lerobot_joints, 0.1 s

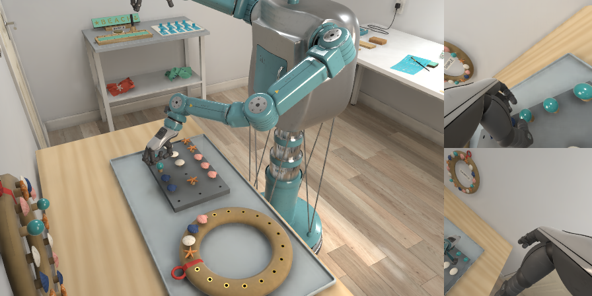R joints 114 33 -59 95 75 -111 55, 490 -170 535, 0 -1 -100, 100 0 0, 96, tips 15 -12 123, 21 106 124, 4 106 125. L joints 62 5 -74 65 18 -78 81, 592 47 65, 2 1 -100, -94 -33 -2, 23, tips 17 -20 106, 17 -73 108, 7 -43 74. Torso joints 353. Base. Camera 838 1033 820, -37 -73 -57, -89 45 0
{"right_j1.pos": 113.6, "right_j2.pos": 32.7, "right_j3.pos": -59.0, "right_j4.pos": 94.6, "right_j5.pos": 74.8, "right_j6.pos": -111.2, "right_j7.pos": 54.6, "right_grip.pos": 100, "right_thumb_x.pos": 15.0, "right_thumb_y.pos": -12.0, "right_thumb_z.pos": 123.1, "right_index_x.pos": 21.2, "right_index_y.pos": 105.6, "right_index_z.pos": 124.3, "right_middle_x.pos": 4.0, "right_middle_y.pos": 106.3, "right_middle_z.pos": 125.3, "left_j1.pos": 62.2, "left_j2.pos": 5.5, "left_j3.pos": -74.2, "left_j4.pos": 65.0, "left_j5.pos": 17.7, "left_j6.pos": -77.9, "left_j7.pos": 80.8, "left_grip.pos": 24, "left_thumb_x.pos": 16.5, "left_thumb_y.pos": -20.4, "left_thumb_z.pos": 106.2, "left_index_x.pos": 16.7, "left_index_y.pos": -73.0, "left_index_z.pos": 107.7, "left_middle_x.pos": 6.6, "left_middle_y.pos": -43.5, "left_middle_z.pos": 74.0, "t1.pos": 353.3, "forward.pos": 0.0, "left.pos": 0.0, "turn_left.pos": 0.0}

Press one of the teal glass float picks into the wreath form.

{"right_j1.pos": 113.6, "right_j2.pos": 32.7, "right_j3.pos": -59.0, "right_j4.pos": 94.6, "right_j5.pos": 74.8, "right_j6.pos": -111.2, "right_j7.pos": 54.5, "right_grip.pos": 100, "right_thumb_x.pos": 15.0, "right_thumb_y.pos": -12.0, "right_thumb_z.pos": 123.1, "right_index_x.pos": 21.2, "right_index_y.pos": 105.6, "right_index_z.pos": 124.3, "right_middle_x.pos": 4.0, "right_middle_y.pos": 106.3, "right_middle_z.pos": 125.3, "left_j1.pos": 61.4, "left_j2.pos": 5.0, "left_j3.pos": -74.5, "left_j4.pos": 63.3, "left_j5.pos": 17.1, "left_j6.pos": -76.3, "left_j7.pos": 81.0, "left_grip.pos": 22, "left_thumb_x.pos": 16.5, "left_thumb_y.pos": -22.4, "left_thumb_z.pos": 106.2, "left_index_x.pos": 16.7, "left_index_y.pos": -71.0, "left_index_z.pos": 107.2, "left_middle_x.pos": 6.6, "left_middle_y.pos": -43.5, "left_middle_z.pos": 73.5, "t1.pos": 353.3, "forward.pos": 0.0, "left.pos": 0.0, "turn_left.pos": 0.0}
